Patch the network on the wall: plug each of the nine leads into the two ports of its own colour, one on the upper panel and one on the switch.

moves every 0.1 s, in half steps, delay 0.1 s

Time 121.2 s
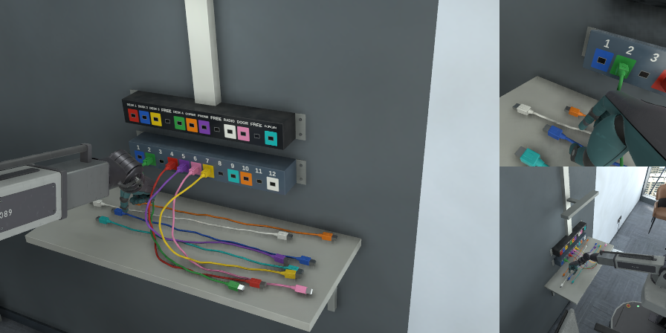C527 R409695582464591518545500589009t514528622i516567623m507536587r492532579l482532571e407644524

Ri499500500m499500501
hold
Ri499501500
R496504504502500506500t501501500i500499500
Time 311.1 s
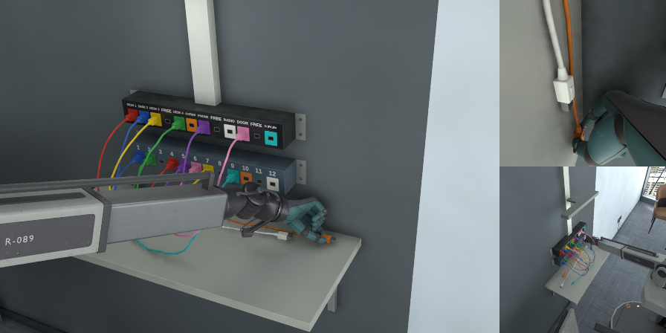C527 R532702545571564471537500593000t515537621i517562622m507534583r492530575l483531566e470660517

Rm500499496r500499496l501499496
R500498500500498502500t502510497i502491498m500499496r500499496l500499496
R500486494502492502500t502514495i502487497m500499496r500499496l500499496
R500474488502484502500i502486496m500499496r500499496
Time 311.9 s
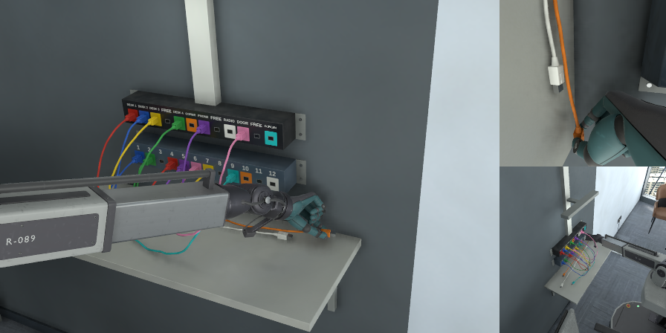C527 R531695541573566486519499598000t514537621i516561622m507532573r492528566l483531557e472654507

R489472482504464504500t505529485i504472488m500501497r500500497
R481470483504462502500t507533482i503470487
R472468485504460502500t509536479i507468485r500501498
R464468487502460502500
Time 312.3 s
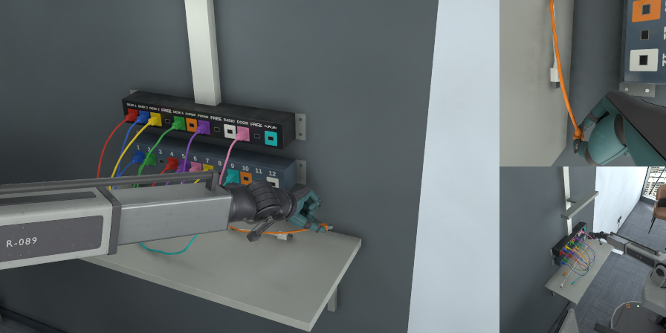C527 R528689538573568506494497600000t512536622i517559622m507533570r492528564l483531556e475649495

R454470493502460502500i506467484
R446474494502460502500
R440480500502460502500
R436486504502460502500
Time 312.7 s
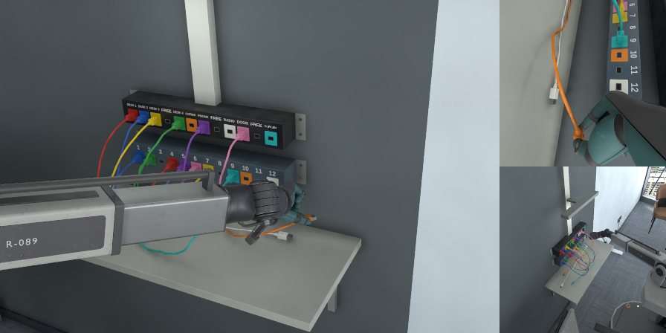C527 R518683537568568527467496594000t513537622i517560622m507533570r492529564l483531556e475643486

R438492508500460502500
R440498510500460502500
R440500514502460502500
R439500518502460502500
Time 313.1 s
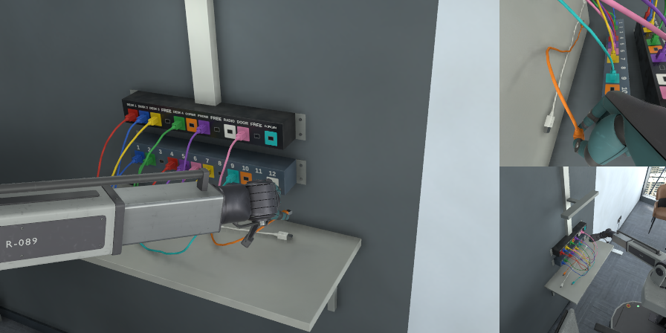C527 R505681539558568545442495581000t513537622i517560622m507533570r492529564l483531556e473641483

R439494522500460502500
R437484526498460500500
R435470534496460496500
R435456540496462494500
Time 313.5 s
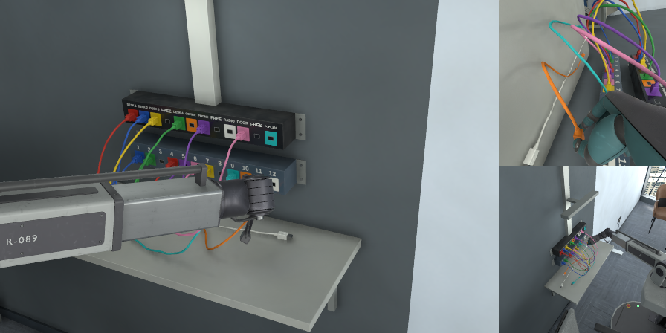C527 R491678544544567560422496562000t513537622i517560622m507533570r492529564l483531556e472640485

R447450540496472496500
R469454533498482496500t510535479
R485468524
R496488510500496500500
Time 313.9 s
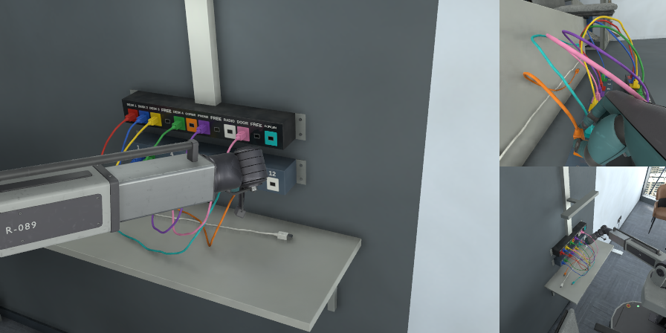C527 R482668552536566566412500547000t513537622i517560622m507533570r492529564l483531556e469631493

Rt509528486i504475490
Rt507520492i502483495m500499499r500500498l501500499
Rt507517493i502486496l501500500
Rt504517493
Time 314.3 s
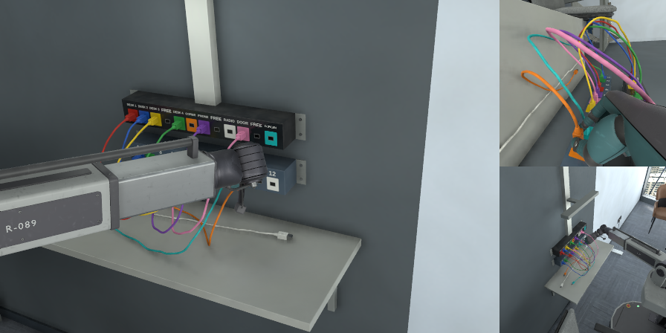C527 R481668552535566566412500547000t516536622i516560622m507532569r492529564l483531556e469629495

Ri502486496l500500501
hold
hold
hold
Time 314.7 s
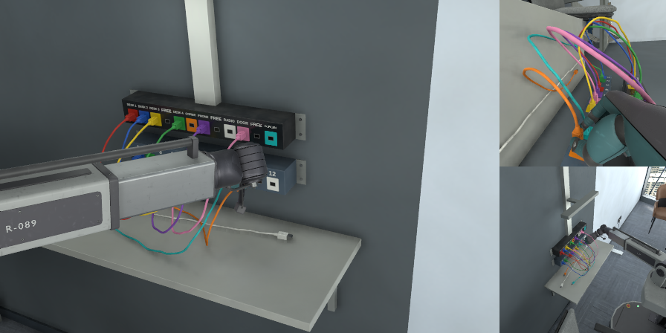C527 R481668552535566566412500547000t518536622i516561622m507532569r492529563l483531556e469629495

R502500502
R504500506498494494500t500518493m500501501l501500501
R506498512496488490500
R508498512494486488500
R508500510496488490500
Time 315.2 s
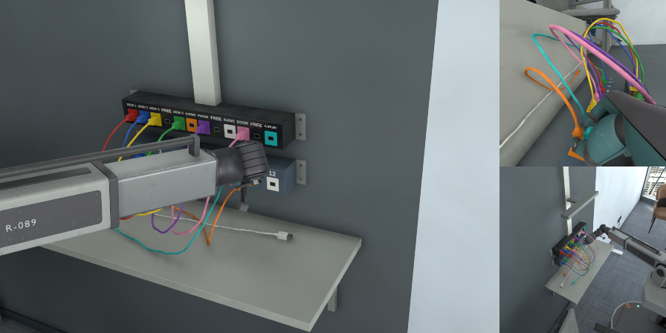C527 R482668553535566567410504543000t516536622i516561622m507532570r492529563l483531556e470629496

hold
hold
R500500502498500500500
Rt502517493i503484495r499500499
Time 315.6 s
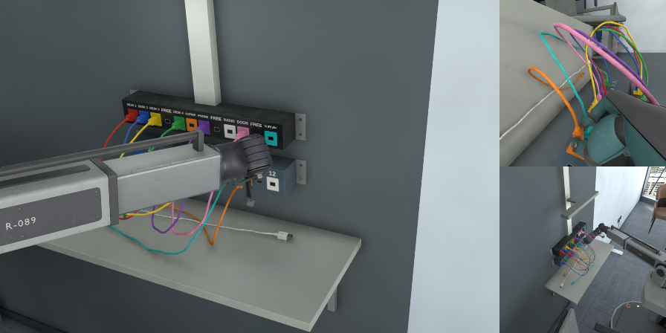C527 R483668555534565568408509538000t516537622i516561622m507533570r492529563l483531556e472628498

hold
R502500500
R502500498500502506500
R504500498500506510500
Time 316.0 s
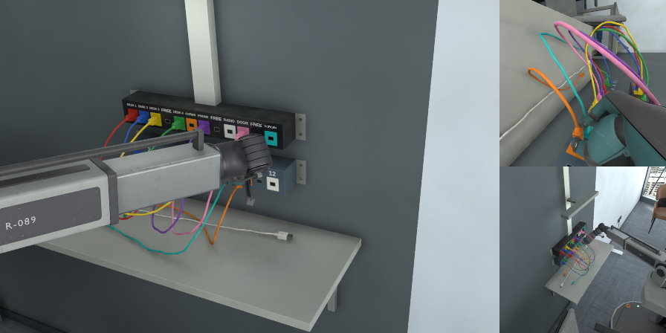C527 R483668555534566567408509538000t516537622i517561622m507533570r492529563l483531556e472627499

R506502504
R508500510
R506500512
R506500510
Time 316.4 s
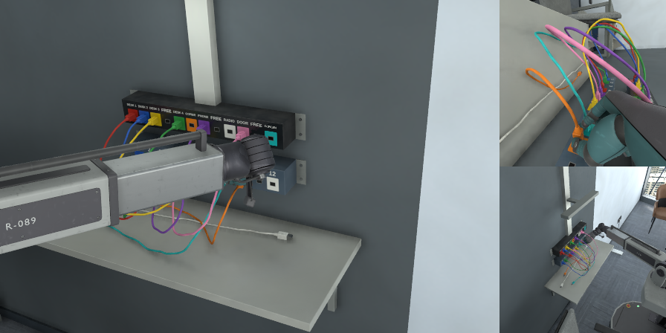C527 R484668555533567566409505540000t515537622i517561622m507533570r492529563l483531556e473628499

Rt502518492i502482494
Rt502522490i503478493
Rt502525488i503475491
Rt503528486i504471488
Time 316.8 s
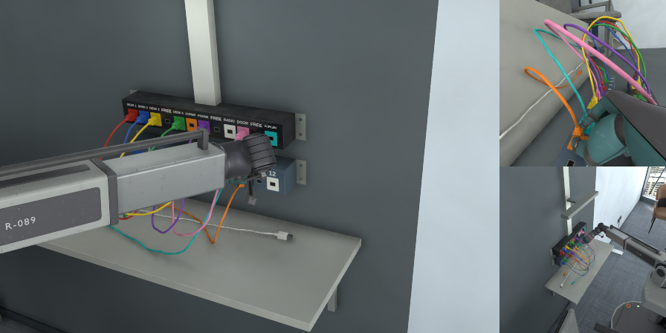C527 R484668556533567566409505540000t516537622i518561622m507533570r492529563l483531556e474628500

Rt503532483i502468486
Rt504534480i504465483
R504502506498500498500
R508502510496502494500
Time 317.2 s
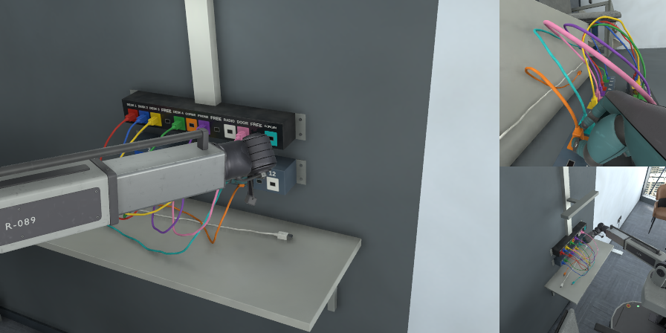C527 R484668556533567566409505540000t515537622i516560622m507533570r492529563l483531556e474628500

R510502514496498494500
R512502514496494494500
R515502517496492494500
R517502521496492494500t503532481
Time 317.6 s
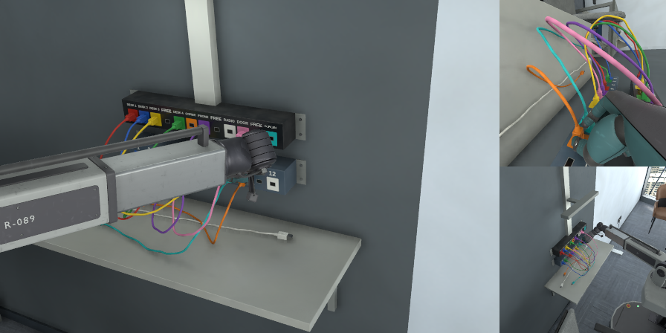C527 R485668557534568565408509538000t517538621i516561622m507533570r492529563l483531556e474627503

R515504519498494496500
Rt503532481
hold
hold
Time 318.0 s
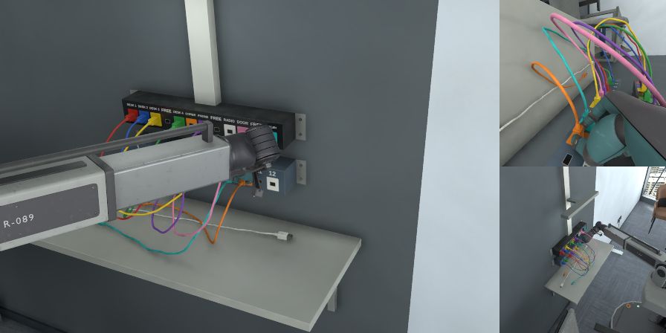C527 R486668559532568565407512534000t518540620i516563622m507533570r492529563l483531556e476626505

R504504504502508502500
R500502498506516506500t501524487i505471489l500500501
R498502498506518506500t501509497i502490498r500500499
R498500498504516506500t501500500i500501500r501500500l501500500
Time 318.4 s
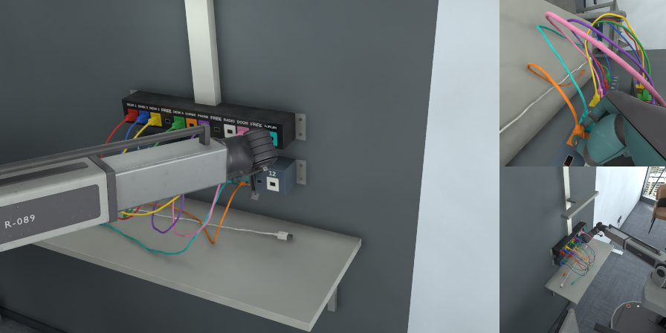C527 R485668558535568565409508540000t517539621i516563622m507533570r492529563l483531556e475627503

R498500498502512504500r501500500l501500500
R498500496t502501499i499501500r499500500
R490488486t502500499i500501500r499500500
R489478472502500500500t501498499i499503500m500500501l500500501
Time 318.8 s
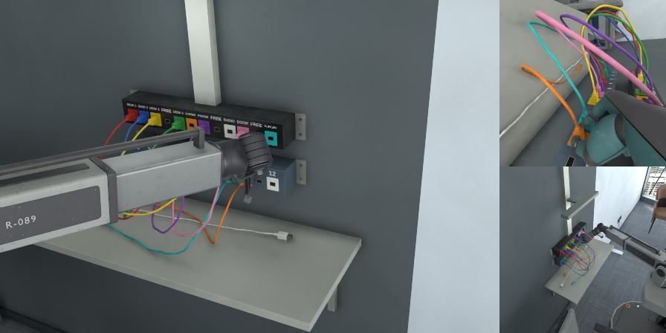C527 R485667557538568563412506546000t518537621i515565623m507533570r492529564l483531556e472627501

R508476452504502506500t501496499i500504500
R538484439508504510500t500497500i500502500m500500502r500500501l500500502
R572492442508510514500t498493501i500503500m500501507r500500505l500501505
R590498455503518516500i500501500m500502507r500501509l500500506
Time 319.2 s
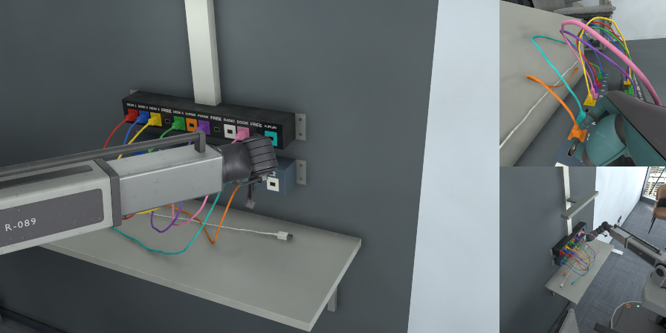C527 R489663547536567565413500548001t518534621i516568623m507533572r492529565l483531557e474625492

R579498469501526516500t497495501i499500500m500502510l500500507
R559498478499532516500i500499500m499502506r499502508l500501510
R528498487497534516500m500501503
R508502494498536514500m500501503
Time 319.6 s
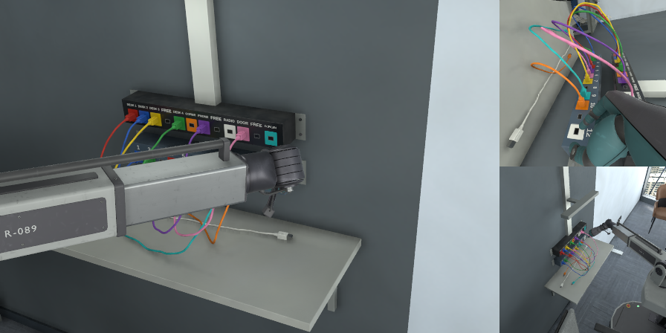C527 R504663540539571558424489564008t516528622i515568623m506535582r492530575l482532567e485626484

R494510498498536514500m500501503r500501501
R490518500498536514500m500501505l500500502
R492526502498536514500
R494532502498534514500
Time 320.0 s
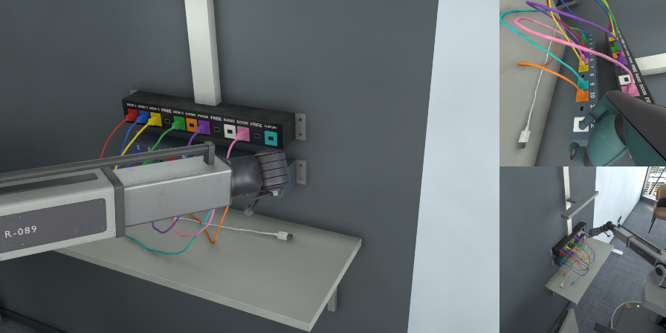C527 R503666539545577546445483581009t515528622i515568623m507536586r491531578l482532570e478627483

R496538500500534514500
R500540498500536514500
R506544496500536514500
R514548496499534516500
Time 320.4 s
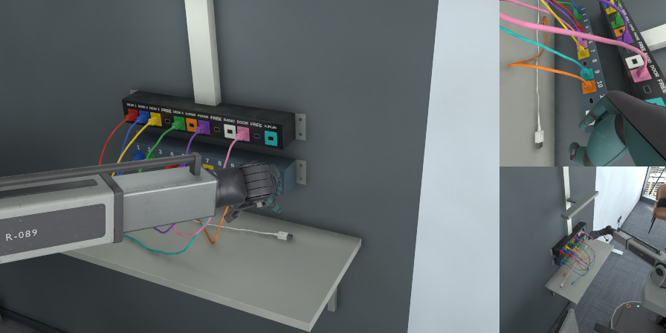C527 R503674538546582534469479593009t515528622i515568623m507536587r491532578l482532570e471633484

R524558497499532518500
R532564501499532518500
R528562509499532516500
R513554516500532512500
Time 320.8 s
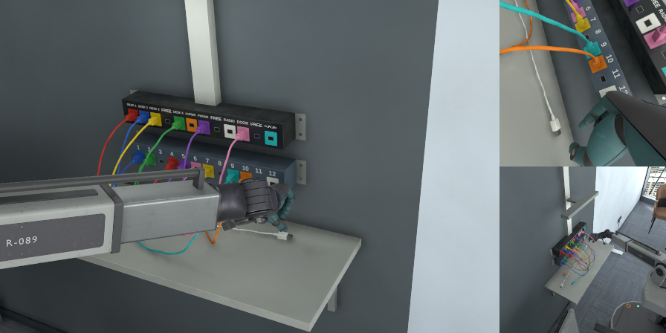C527 R508686538542588524495476597009t515528622i515568623m507536587r491532578l482532570e471642486

R499538522498528506500
R489520522498520502500
R490506514498510500500
R496502504500504500500
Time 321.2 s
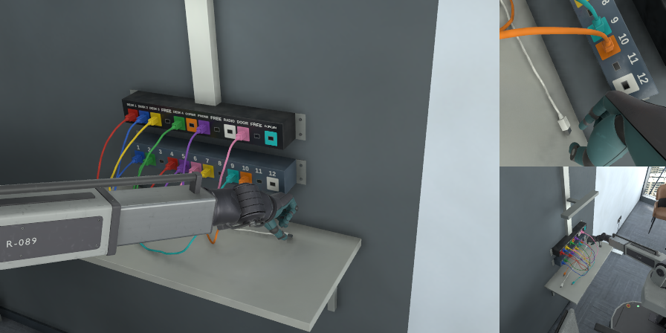C527 R508693541541590516513477596009t515528622i515568623m507536587r491532578l482532570e467648492

hold
hold
R492500504496500492500
R484502507491502484500
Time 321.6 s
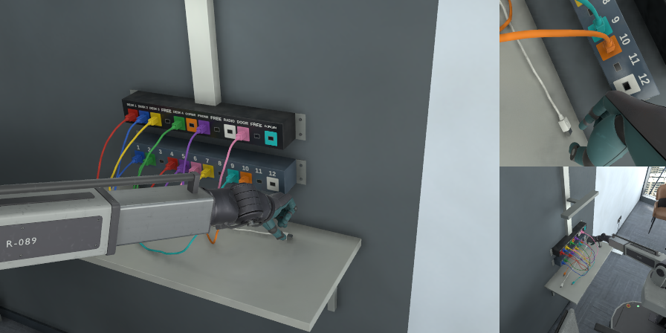C527 R507693541542589516514477596009t515528622i515568623m507536587r491532578l482532570e466648492

R478504509487504480500
R476504511487504478500
R474504513487502478500
R474506511489502482500
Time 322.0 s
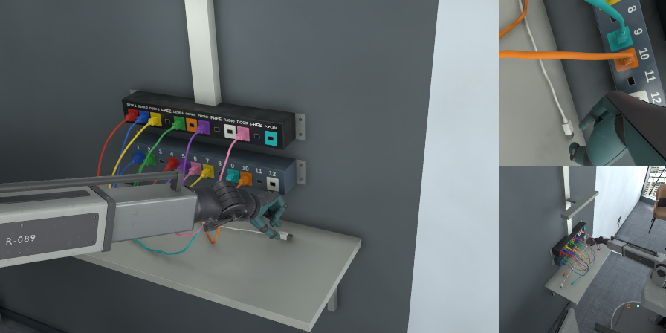C527 R503694543555583507513483598009t515528622i515568623m507536587r491532578l482532570e457648496

R476508509491502484500
R478510509492502486500
R482510509494500488500
R486510510494500490500
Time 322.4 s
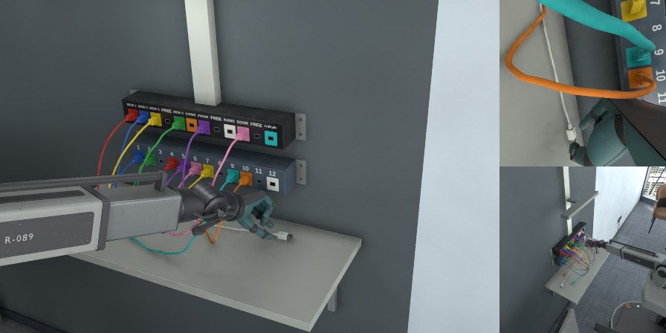C527 R498695545564577501512488599009t515528622i515568623m507536587r491532578l482532570e449650500

R492510508494502490500
R496510508494502492500
R500510510494502492500
R504510510494502492500
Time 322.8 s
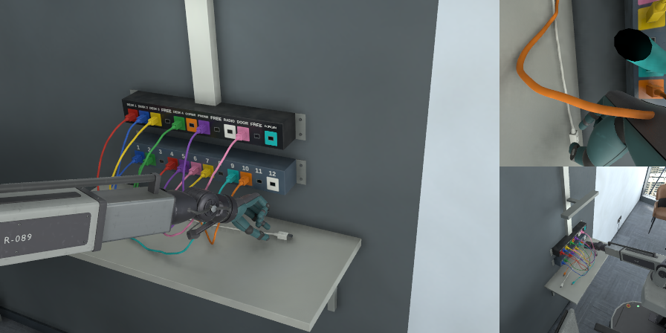C527 R497697546569572498513491599009t515528622i515568623m507536587r491532578l482532570e444653503

R508510510494502494500
R512512512494504494500
R520514515492504494500
R526514515492504494500
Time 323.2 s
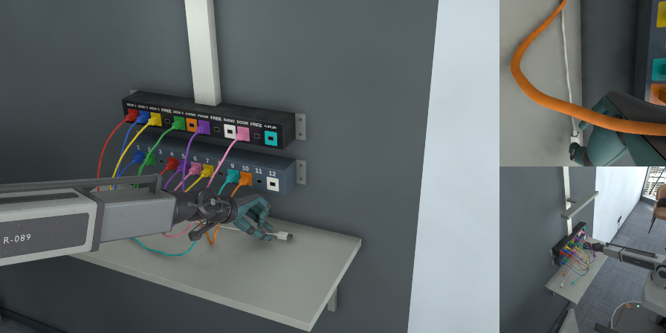C527 R498699549573568493514495599009t515528622i515568623m507536587r491532578l482532570e444656507

R526510511492506496500
R522510509494506496500
R520508505496504498500
R518508501496504500500
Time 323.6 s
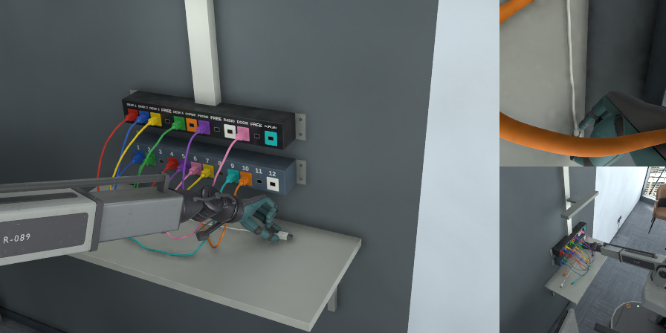C527 R503701551575565488517499598009t515528622i515568623m507536587r491532578l482532570e447658512

R512506498
hold
hold
Rt500503500i500498500
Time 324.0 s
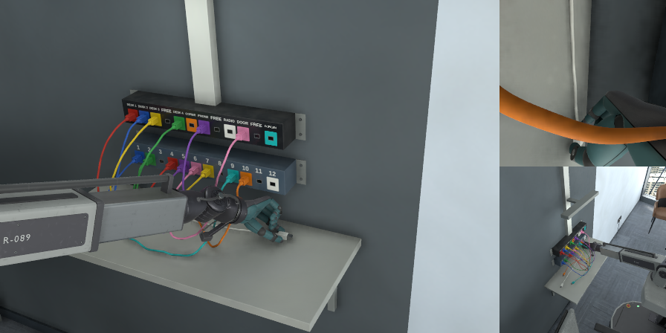C527 R505702550575565486519500598009t515528622i515568623m507536587r491532578l482532570e449659513

Rt500504500i500497499
Rt500504500i500496499
Rt500504500i500497500
Rt500504500i500501500
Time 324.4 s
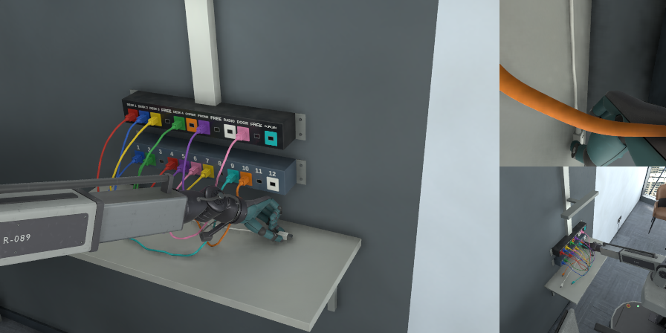C527 R505702550574565486519500598003t515532622i516564622m507536587r491532578l482532570e449659513

Rt500504500
Rt500504500i500499500
Rt500504500i500496499
Rt500504500
